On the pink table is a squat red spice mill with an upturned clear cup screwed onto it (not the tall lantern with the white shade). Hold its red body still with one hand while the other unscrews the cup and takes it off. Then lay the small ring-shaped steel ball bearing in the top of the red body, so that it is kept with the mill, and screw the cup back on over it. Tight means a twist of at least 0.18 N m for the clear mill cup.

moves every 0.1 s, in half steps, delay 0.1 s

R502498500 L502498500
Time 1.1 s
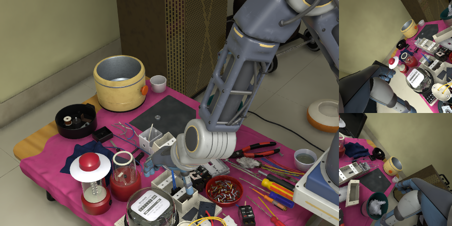C539 R539693530500600500426500567080t513490603i518589604m503590605r489590602e582580472 L494694431500600500574500433081t513510603i518411604m503411605r489410602e546574419

hold
Li501500500r500509501
Lm501500500r500536496
Li502500500m502500500r502554473
Lr502545457
Lr502522461
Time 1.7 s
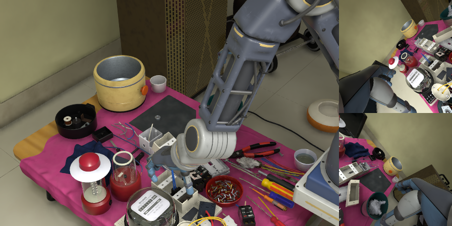C539 R539693530500600500426500567080t513490603i518589604m503590605r489590602e582580472 L494694431500600500574500433081t513510603i519411604m504411605r489445597e546574419

hold
Lr500501493
Lr500500496
Rt500499500i500502500 Lr500499497
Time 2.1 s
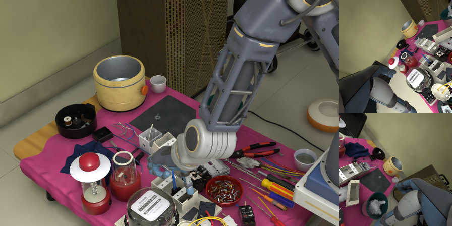C539 R539693530500600500426500567080t513490603i518589604m503590605r489590602e582580472 L494694431500600500574500433081t513511603i520411604m505411605r491467559e546574419

Rt500493497i500508496m500505498r500502499
Rt499486493i500515491m500512493r500508496
Rt500483489i500518489m500517489r500515490
Rt499486489i500516488m500516488r500516489
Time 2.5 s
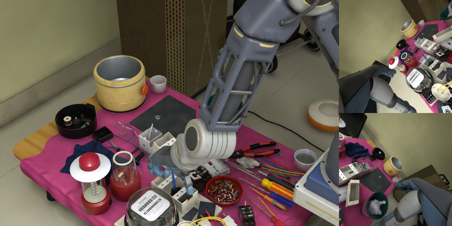C539 R539693530500600500426500567080t512484601i518594602m503594603r489592601e582580472 L494694431500600500574500433081t513511603i520411604m505411605r491466556e546574419

Rt500492492i500511490m500511491
Rt500496495r500508493
hold
Ri500501499 L500498500
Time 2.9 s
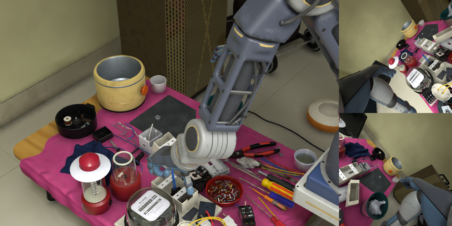C539 R539693530500600500426500567080t512470590i518609591m503610591r489608590e582580472 L494694431500600500574500433081t513511603i520411604m505411605r491466556e546574419

R504500502498500504500 L495500509500504500500
R510502503495502509500i500499500r500500501 L488504525500508500500t500499500m500501500
R521504506489504513500r500500501 L480510544500514500500
R529508507482504520500t500500501i500499501m500499501 L470516563500520500500i500501500
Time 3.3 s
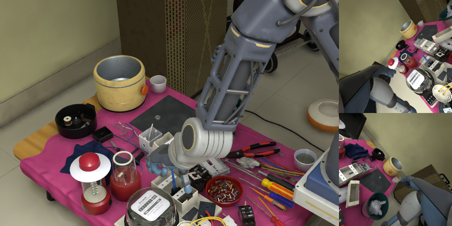C539 R540693530497600498426499568080t512469589i518610590m503611591r489611587e582580473 L492694433500600500572500431081t513510603i520411604m505411605r491466556e544575420

R535510509479506526500 L463518576500524502500
R539510510479506528500r500499500 L460520582500526502500t500499501i500502501m500502500
R541512510477506528500 L458520585500526500500i500501501m500501500
R541512510477508528500e487524568 L458520587500526500500m500502500
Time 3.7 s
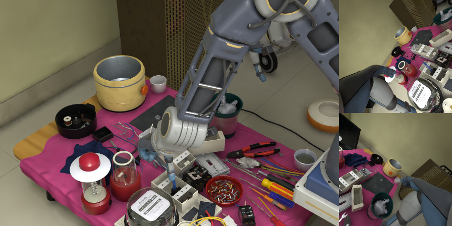C539 R546695532480597485429496571080t512469590i518609590m503610591r489611588e582581484 L485698448500600500559500419081t513510603i520412605m505412605r491466556e536580425

R541512510477508528500e483532572 L458520587500528500500m500501500
R539512510477506530500t500501500m500499500r500500501e484538580 L458520587500528502500t500499500
R539514510477506530500e487546588 L456524585502528502500t500496501i500501500m500502500r500500499
R539514510477506530500i500499501m500499501e491552591 L454530581502528500500t500499500i500499500m500501500
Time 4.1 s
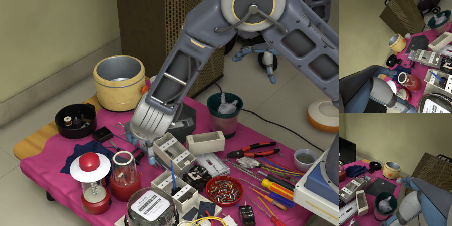C539 R553698533459586471434494575080t512469590i518609591m503610591r489610588e579586500 L476703467500600499542499409081t513508604i520414605m505413605r491466556e528588434

R539514508477506530500t500501501i500498501r500499501e497556595 L454540567500522500500i501500500
R539514508475506529500t500505504i500496503m500498501e503562594 L454550547i500498499
R539514510475506529500t500500501i500500501m500499501 L460550526500504502500r500500501
R539514510477506530500i500501500r500499500 L469542513
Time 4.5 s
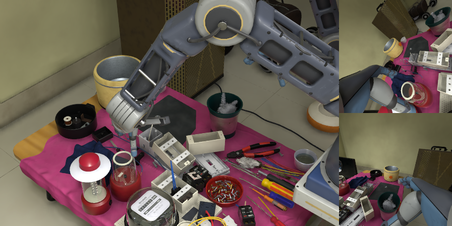C539 R561701535440569459439494579080t512471591i518607592m503609592r489609590e578598519 L466712481500600500527500404079t513507604i520416606m505414605r491466555e519601443

R539516508477508530500t500498499i500501499 L481526506
R539516508477508528500e547566592
R537516508477506528500e574558595
R537514508477506530500t500501500r500500501e592556593 Li501497499
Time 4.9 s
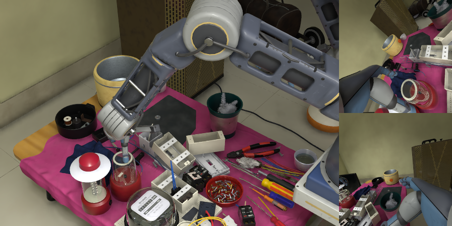C539 R569703537425547453445496583080t512471592i518607592m503608593r489608590e585613539 L461718483500600500527500404078t513507604i519418606m505414605r491466556e515609445

R537514508479506528500e595554581
R533514507481506526500e587552566
R527510505484504520500e567544544
R519508504489502513500e549532527
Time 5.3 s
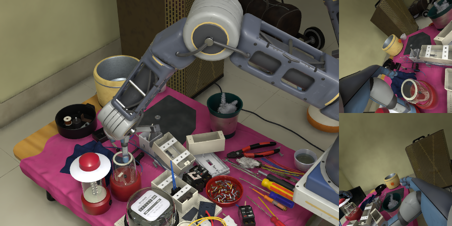C539 R576706538416523451449498586080t512472592i518608592m503608593r490609590e604624556 L461718483500600500527500404078t513507604i520418607m505414605r491466556e515608444

R510504501493502509500e532518517
R506500499
R502498500
hold
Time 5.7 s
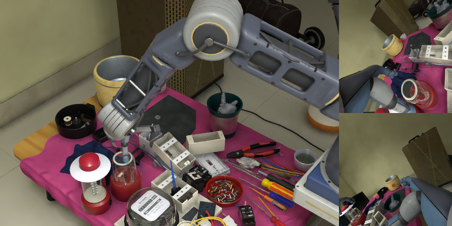C539 R578707539414513451451500587080t512472592i518608592m503608593r490608591e612629561 L461718483500600500527500404078t513507604i520418607m505414605r491466556e515608444

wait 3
L502496498
R500496498
hold
L500498500
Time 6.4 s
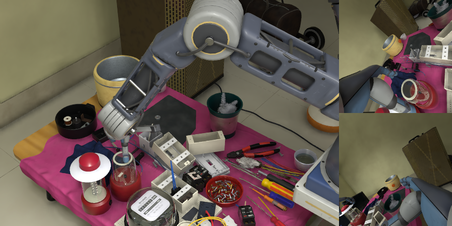C539 R578707539414514451451500587080t512472592i518608592m503608593r490608591e611629560 L462718483500600500527500404078t513507604i520418607m505414605r491466556e515608444

hold
L500502500t500498501i500497499
L500518502t500493501m500503500r500500499
L498536504t500497500i500499499
L498548504i500499499m500503500
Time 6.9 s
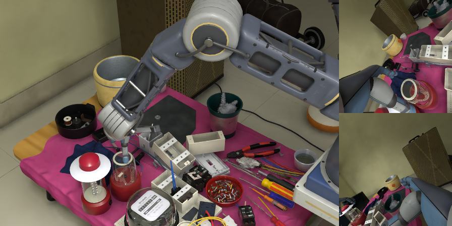C539 R578707539414514451451500587080t512472592i518608592m503608593r490608591e611628560 L461720483500600500527500404076t513505605i520418607m505415605r491466556e514609444

L498552504t500500499m500503500
L500548504i500497498r500500501
L500538502t500499500i500497498
L500520500i500497498
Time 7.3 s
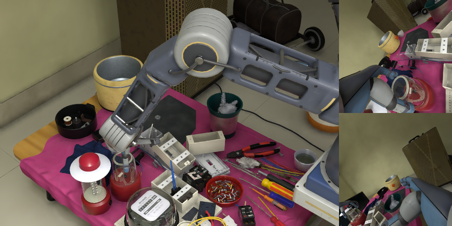C539 R578707539414514451451500587080t512472592i518608592m503608593r490608591e611628560 L461730484500600500527500404070t513502604i519421607m505419605r491466555e510618444

Li500501499
Li501497498
Lt500494500i501491498m500505500
Li500491498
Lt500494500i500493498m500505500
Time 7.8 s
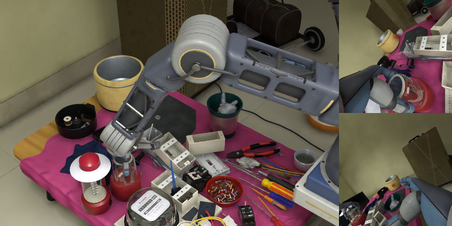C539 R578707539414514451451500587080t512472592i518608592m503608593r490608591e611628560 L461733485500600500527500404069t513501604i520419607m505420605r491466556e509620444

Lt500494500m500505500
Lt500499500m500505500
Lt500494500i500503501m500502500r500500499
Lt500487500i500506502m500505500r500500497
Lt501480499i500509502m500508499
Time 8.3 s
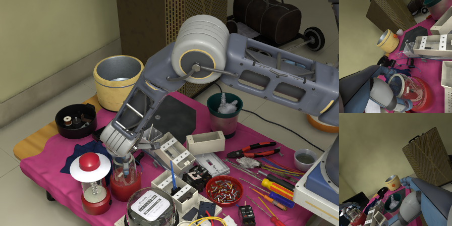C539 R578707539414514451451500587080t512472592i518608592m503608593r490608591e611628560 L461733484500600500527500404066t513497604i520413605m505425605r491466556e509620443

hold
Li500506501m500511499r500500498
L500500500i500503500r500500498
Lm500512498r500500498
L502500500t500483498r500500498
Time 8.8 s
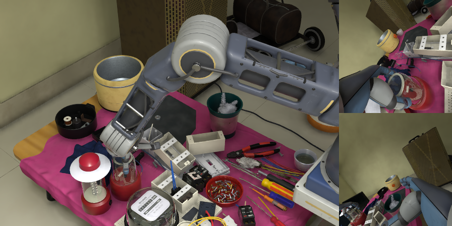C539 R578707539414514451451500587080t512472592i518608592m503608593r490608591e611628560 L461733484500600500527500404058t513493605i520422607m505424605r491466552e509620443

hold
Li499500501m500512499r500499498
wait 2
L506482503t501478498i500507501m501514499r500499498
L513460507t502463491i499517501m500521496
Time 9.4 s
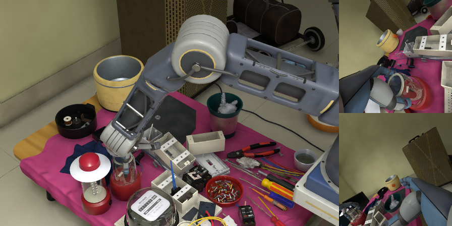C539 R578707539414514451451500587080t512472592i518608592m503608593r490608591e611628560 L461733484500600500527500404060t513493604i520418607m504424605r491465549e509620443

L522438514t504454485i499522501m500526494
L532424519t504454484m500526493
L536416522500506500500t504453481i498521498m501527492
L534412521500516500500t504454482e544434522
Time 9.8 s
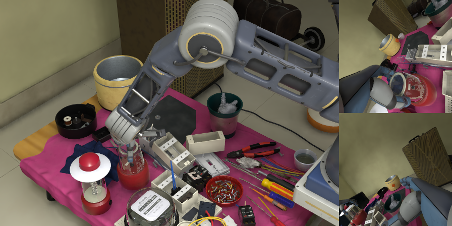C539 R578707539414514451451500587080t512472592i518608592m503608593r490608591e611628560 L465723487500600500527500404054t513491605i521422607m504427605r491464547e514610444

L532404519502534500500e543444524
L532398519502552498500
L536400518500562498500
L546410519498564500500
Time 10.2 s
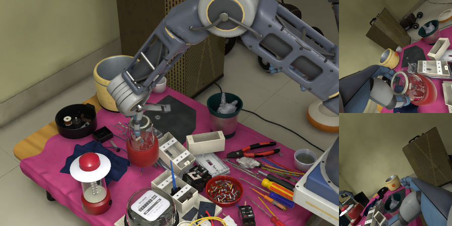C539 R578707539414514451451500587080t512472592i518608592m503608593r490608591e611628560 L472703492499600501503501400052t513489605i521422606m505427605r491464547e523597448

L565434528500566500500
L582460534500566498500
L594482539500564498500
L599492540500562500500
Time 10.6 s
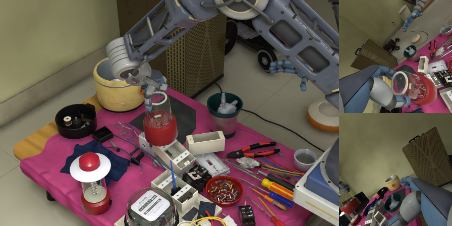C539 R578707539414514451451500587080t512472592i518608592m503608593r490608591e611628560 L486690497500600500457500410052t513489605i521423606m505427605r491464547e529591451

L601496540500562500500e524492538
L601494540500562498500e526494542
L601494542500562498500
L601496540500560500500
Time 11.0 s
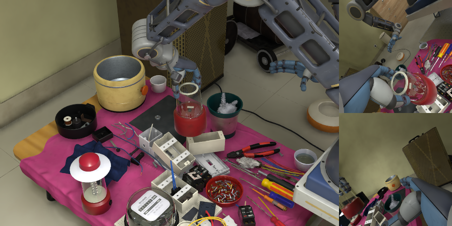C539 R578707539414514451451500587080t512472592i518608592m503608593r490608591e611628560 L507689506500600500421500439052t513489605i521423606m505427605r491464547e535589458

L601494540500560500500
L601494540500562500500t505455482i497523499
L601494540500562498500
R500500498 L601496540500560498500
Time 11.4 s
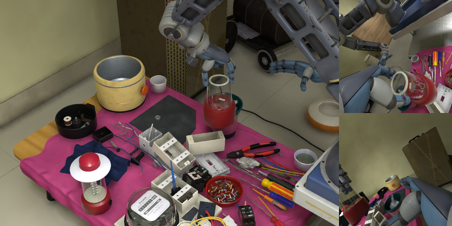C539 R578707539414514451451500587080t512472592i518608592m503608593r490608591e611628560 L528689515499600500402499480052t513489605i521423606m505427605r491464547e541588466

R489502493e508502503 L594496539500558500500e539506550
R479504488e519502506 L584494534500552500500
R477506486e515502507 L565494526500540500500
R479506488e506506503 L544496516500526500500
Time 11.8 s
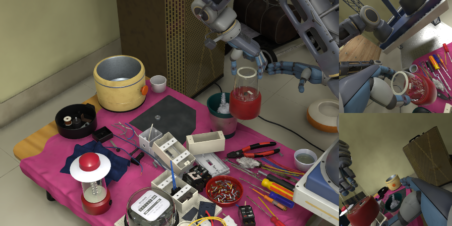C539 R576707538414513451451500587080t512472592i518608592m503608593r490608591e613629561 L548688523500600500403500523052t514489605i521423606m505428605r491464547e549589476

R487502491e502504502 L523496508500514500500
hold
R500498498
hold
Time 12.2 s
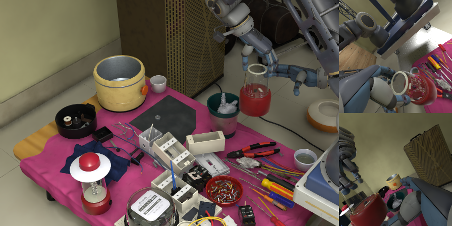C539 R573708536414514451451500587080t512472592i518608592m503608593r490608591e614629562 L554688525500600500406500535052t514489605i521423606m505428605r491464547e552589479

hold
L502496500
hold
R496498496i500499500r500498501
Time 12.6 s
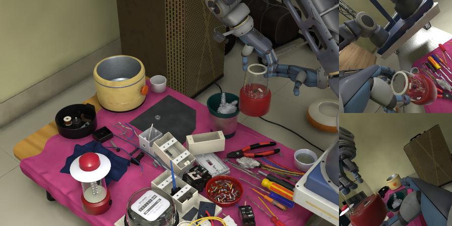C539 R573708536414514451451500587080t512472592i518608592m503608593r490608591e614630562 L554688525500600500406500535052t514489605i521423606m505428605r491464547e551589479

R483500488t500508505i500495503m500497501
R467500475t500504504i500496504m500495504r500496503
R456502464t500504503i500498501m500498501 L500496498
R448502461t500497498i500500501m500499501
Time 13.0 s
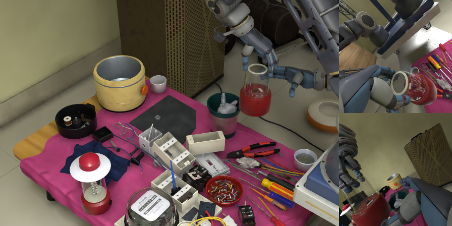C539 R569708533414514451451500587080t512476595i518604594m503606594r490606592e612630561 L554688525500600500406500535052t514489605i521423606m505428605r491464547e552589479

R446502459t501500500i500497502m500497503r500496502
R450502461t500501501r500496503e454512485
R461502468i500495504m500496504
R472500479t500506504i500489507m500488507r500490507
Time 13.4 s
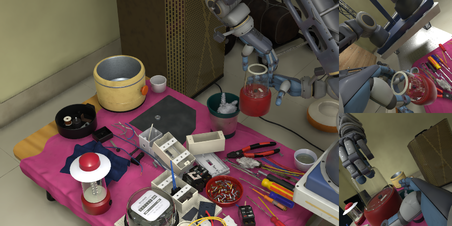C539 R558709525414514451451500587080t513476595i517602596m503603597r490602595e603633558 L554688525500600500406500535052t514489605i521423606m505428605r491464547e552589479

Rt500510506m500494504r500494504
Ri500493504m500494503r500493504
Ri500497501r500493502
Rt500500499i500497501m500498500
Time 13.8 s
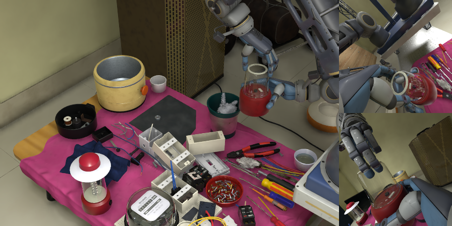C539 R554709523414514451451500587080t512484601i517592603m503595603r490595600e600634557 L554688525500600500406500535052t514489605i521423606m505428605r491464547e552589479

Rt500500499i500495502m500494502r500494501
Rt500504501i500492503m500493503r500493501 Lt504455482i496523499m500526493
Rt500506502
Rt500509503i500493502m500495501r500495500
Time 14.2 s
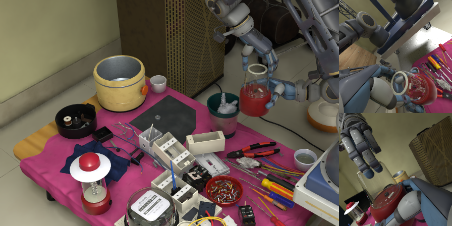C539 R554709523414514451451500587080t512486601i517588604m503589605r490587602e600634557 L554688525500600500406500535052t514489605i521423606m505428605r491464547e552589479

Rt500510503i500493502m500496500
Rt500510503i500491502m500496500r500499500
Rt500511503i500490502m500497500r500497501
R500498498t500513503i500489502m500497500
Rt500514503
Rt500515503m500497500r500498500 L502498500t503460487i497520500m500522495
